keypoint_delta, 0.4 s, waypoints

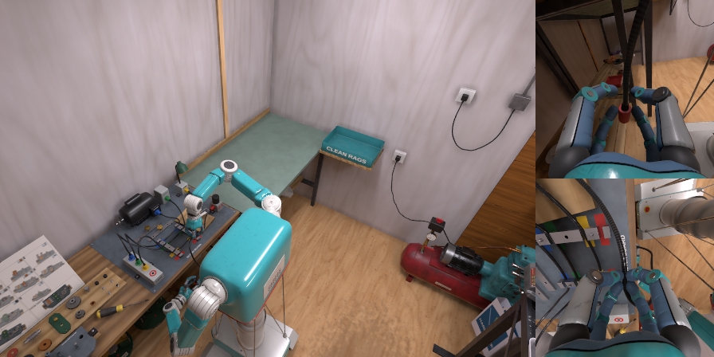R -325 1250 994, -7 99 -8, 11 -7 -99, 8, tips 0 -11 122, 12 0 122, 0 11 122, -11 0 121. L -347 1594 939, 42 15 89, 78 -56 -28, 29, tips 0 20 124, 22 0 124, 0 -23 123, -23 0 123. Base. Camera 2226, 2 65 76, 100 -4 0

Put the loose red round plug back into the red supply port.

R500500500501499493499500509t500509495i488500493m500486493r513500494 L500499500489510504511494496t500488499i487500499m500507499r507500499 B500500500
